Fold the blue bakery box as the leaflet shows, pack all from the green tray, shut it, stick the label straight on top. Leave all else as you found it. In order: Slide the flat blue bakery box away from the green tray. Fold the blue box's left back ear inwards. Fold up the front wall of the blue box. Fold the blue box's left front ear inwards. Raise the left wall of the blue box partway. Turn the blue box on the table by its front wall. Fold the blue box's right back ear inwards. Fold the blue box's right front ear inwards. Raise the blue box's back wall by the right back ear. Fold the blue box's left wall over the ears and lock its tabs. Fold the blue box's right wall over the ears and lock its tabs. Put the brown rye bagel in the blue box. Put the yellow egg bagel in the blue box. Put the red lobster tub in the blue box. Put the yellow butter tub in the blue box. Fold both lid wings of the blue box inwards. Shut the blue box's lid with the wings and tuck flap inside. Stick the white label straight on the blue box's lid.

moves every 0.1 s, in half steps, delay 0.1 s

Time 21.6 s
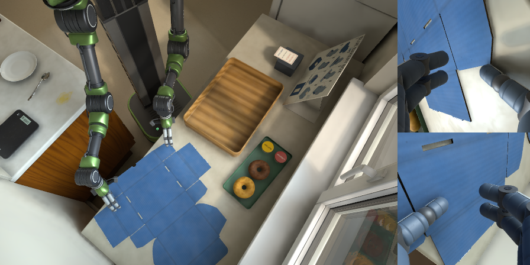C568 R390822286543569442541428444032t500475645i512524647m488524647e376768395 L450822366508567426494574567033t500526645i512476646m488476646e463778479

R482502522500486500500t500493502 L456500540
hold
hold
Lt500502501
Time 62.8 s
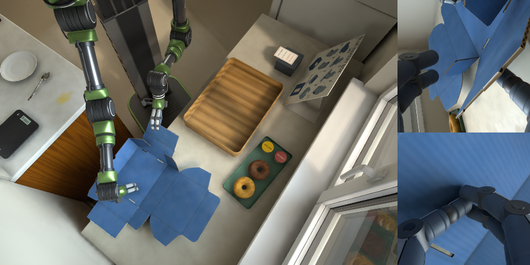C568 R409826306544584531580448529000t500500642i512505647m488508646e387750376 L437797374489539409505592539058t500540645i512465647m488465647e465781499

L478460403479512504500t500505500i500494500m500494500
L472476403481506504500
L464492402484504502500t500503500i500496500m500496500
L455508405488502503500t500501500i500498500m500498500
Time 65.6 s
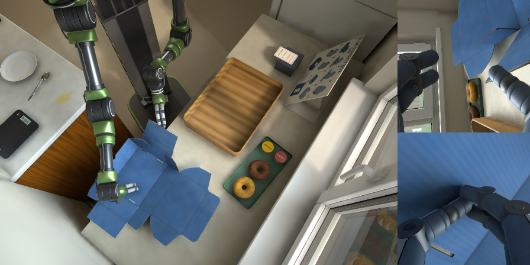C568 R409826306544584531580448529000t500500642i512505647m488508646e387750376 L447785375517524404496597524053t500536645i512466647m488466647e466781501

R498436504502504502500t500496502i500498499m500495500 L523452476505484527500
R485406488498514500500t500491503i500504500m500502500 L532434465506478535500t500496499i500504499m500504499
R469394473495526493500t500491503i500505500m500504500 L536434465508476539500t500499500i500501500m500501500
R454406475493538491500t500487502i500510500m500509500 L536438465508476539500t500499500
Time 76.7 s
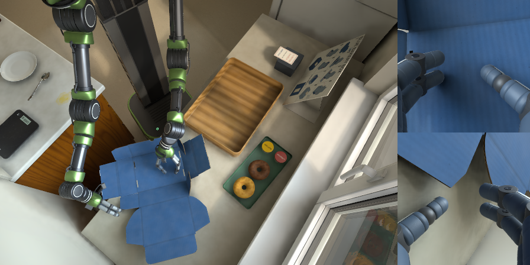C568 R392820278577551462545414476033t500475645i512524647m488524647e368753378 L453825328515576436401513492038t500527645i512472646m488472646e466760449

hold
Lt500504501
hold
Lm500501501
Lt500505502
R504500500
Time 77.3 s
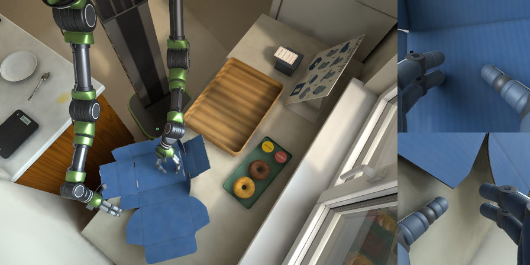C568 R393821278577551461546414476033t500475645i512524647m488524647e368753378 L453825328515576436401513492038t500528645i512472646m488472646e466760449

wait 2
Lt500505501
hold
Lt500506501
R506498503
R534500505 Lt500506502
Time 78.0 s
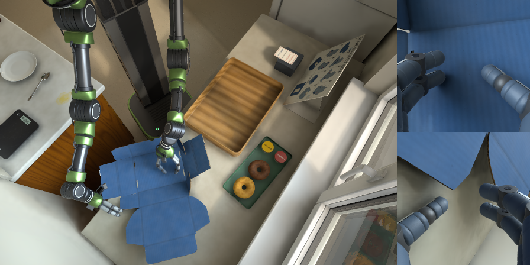C568 R393821278577551461545414476033t500475645i512524647m488524647e369753378 L453825328515576436401513492039t500528645i512472646m488473647e466760449

R559498512
R558484526 Lm500499500
R538464542
R519448554
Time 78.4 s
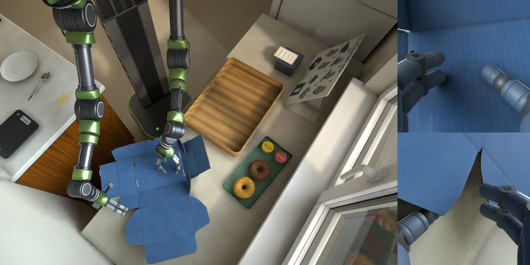C568 R401820281576552461546414476033t500474645i512524647m488524647e372756381 L453824328515576436401513492038t500528645i512472646m488473647e466760449

R512438562500500500500 Lt500507502
R524436561500500502500
R544438557
R566450543t500500501
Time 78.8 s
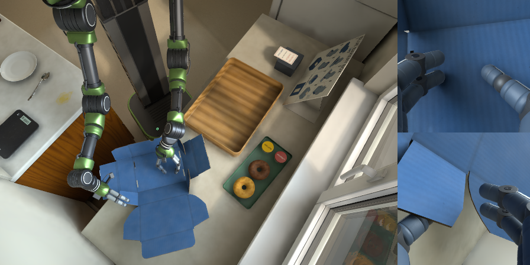C568 R404810290576552461546415476033t500474645i512524647m488524647e374765393 L453825328514576436401512492038t500528645i512472646m488472646e466760449

R581466530502500502500 Lt500508502m500499501
R593486517
R596506510502500502500t500501500 Lt500508502
R592526503502498502500
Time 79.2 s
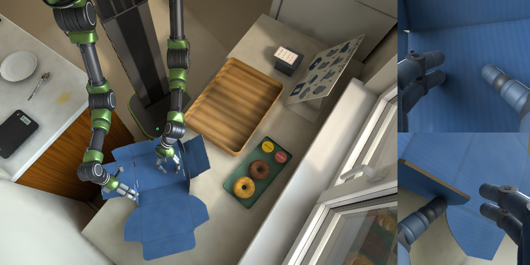C568 R417805295575554461548416475034t500473646i512524647m488524647e378769398 L453824328514576436401512492038t500528646i512472646m488473647e466760449

R585544499502498502500
R575562494502500502500 Lt500509501
R563570492502500502500 Lm500498500
R543554496
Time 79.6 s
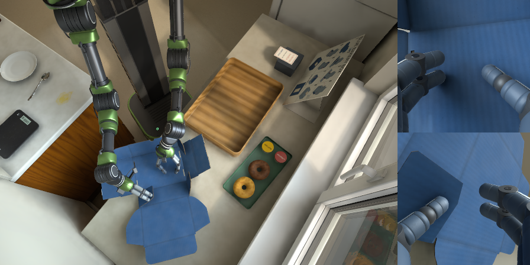C568 R430813294574555462549417475033t500475646i512524647m488524647e384768397 L453824328515576436401513492039t500528645i512472646m488473647e466760449

R520524500
R487474511498496498500 Lt500508502m500497501
R462430520497490494500t500500499
R445400531495486489500t500499499
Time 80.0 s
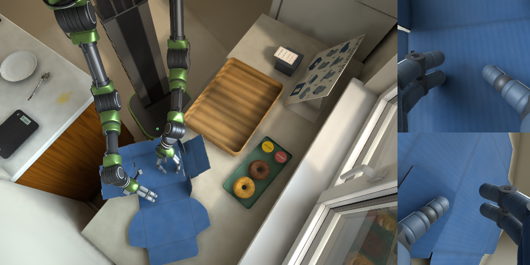C568 R433815295575555463549416475032t500475646i512524647m488524647e386767396 L453825328514576436401512492039t500529645i512472646m488473646e466760449

R440394538495484487500 Lt500509502
R440410552495484487500t500499500 Lm500496501
R441430566495484489500
R443458589497486492500t500500501
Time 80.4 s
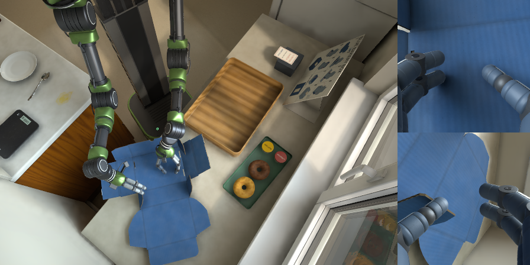C568 R423799301581549468545413482033t500475645i512524647m488524647e381770400 L453825328515576436401513492039t500528645i512472646m488473646e466760449

R443478605
R444494617498492496500
R443504623500492498500 Lt500509503
R445508625500490498500 Lt500510503
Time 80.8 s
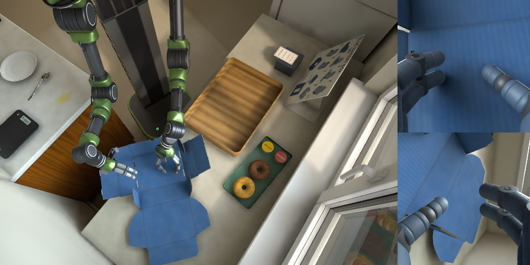C568 R413795318584546472544411485033t500474646i512524647m488524647e377776413 L453825328515576436401513492039t500528645i512472646m488473647e466760448

R445508625500490498500
R445508625500492498500 Lt500510502m500499500
R443508625500492498500 Lm500502499
R443510623500492498500
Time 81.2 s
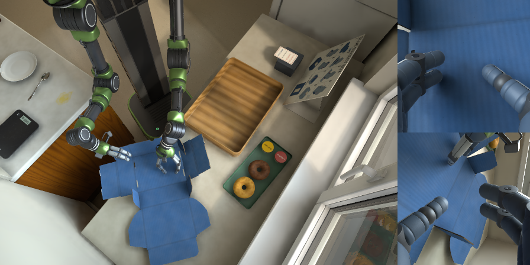C568 R404796339586545475544411488033t500475646i512524647m488524647e375780430 L453824328514576436401512492041t500529646i512472646m488470647e466760448

R442516617500492498500
R438532596500492500500 Lm500501500
R435552568500490502500 Lt500510501m500501500
R437568528502492504500
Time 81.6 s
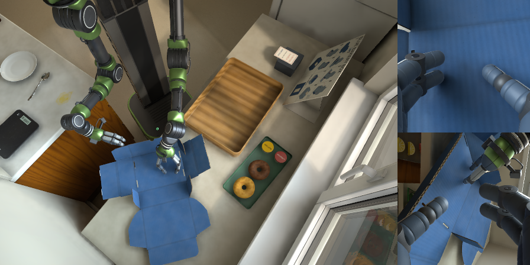C568 R394800357587545479544411490033t500475646i512524647m488524647e377781446 L453824328514576436401512492040t500529646i512472646m488472646e466760448

R444576492503492506500
R466558456
R487534432501498506500
R507508416
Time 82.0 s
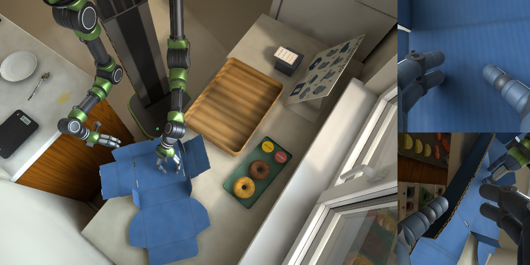C568 R386810356587547483546412490033t500475646i512524647m488524647e377781444 L453824328514576436401512492040t500529645i512472646m488472646e466760448

R517494411500500504500
R533486415498496504500
R546484424498492504500
R562484442496486504500
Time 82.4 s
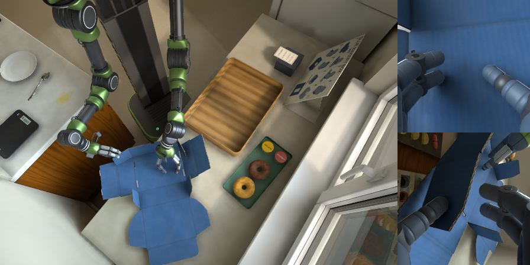C568 R389810342586549484548413491033t500474646i512524647m488524647e373780433 L453824328514576436401512492040t500529645i512472646m488472646e466760448

R576484460495482506500
R584484482493478505500
R588484503491474505500t500500499
R586490527491472505500
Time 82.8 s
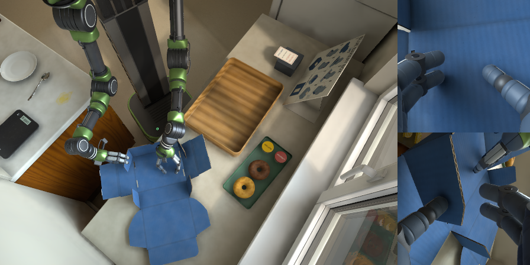C568 R401808336586551492551414499033t500474646i512524647m488524647e374779424 L453824328514576436401512492040t500529645i512472646m488472646e466760448

R580496544491472505500 Lm500501500
R570506559493472505500t500501500
R561516569491472505500 Lt500509502
R549526575491472505500t500501500
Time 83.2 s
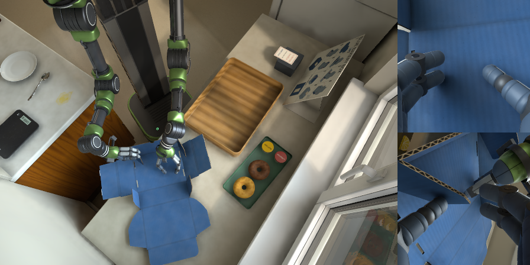C568 R414807343584554503553416511033t500474645i512524647m488524647e377779427 L453824328514576436401512492040t500529645i512472646m488472646e466760448

R538530576494474503500
R522524557496482502500
R511508529500492500500 Lm500501501
R500468504506508497500
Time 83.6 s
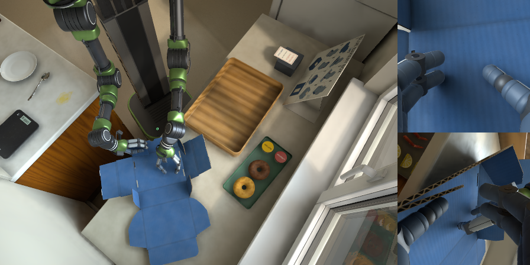C568 R420812354582556512553418521033t500475645i512524647m488524647e378781435 L453824328514576436401512492040t500529645i512472646m488472646e466760448

R495430491515524495500t500500501
R488414495519536492500
R483422510519540490500
R475460546519542488500
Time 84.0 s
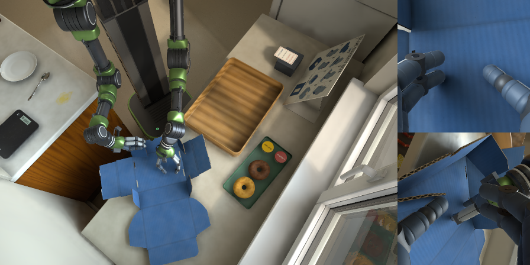C568 R419801354585553505552415508033t500475646i512524647m488524647e377781435 L453824328515576436401513492040t500529646i512472646m488473647e466760448

R470500575519542488500
R472536576519544490500 Lm500500499
R478554556517544490500
R490558515515544491500
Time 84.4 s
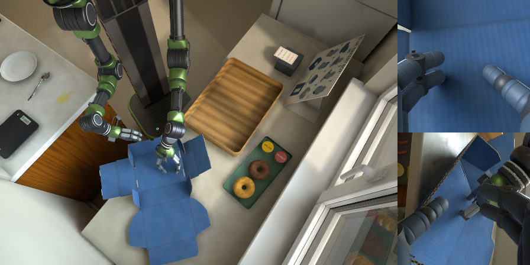C568 R414801363587548489546412487033t500475646i512524647m488524647e377781448 L453824328515576436401513492040t500529646i512472646m488473647e466760448

R500552478513544493500 Lt500508502
R510528441515544495500
R516500423516544498500
R510474445520544500500
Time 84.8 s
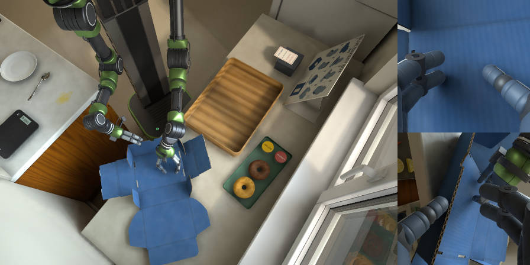C568 R414808359584546471537413469033t500475646i512524647m488524647e377781456 L453824328514576436401512492039t500529646i512472646m488473646e466760448

R498458482524542500500t500500499
R489450513526542501500
R485448525524540498500
R490462521518528500500
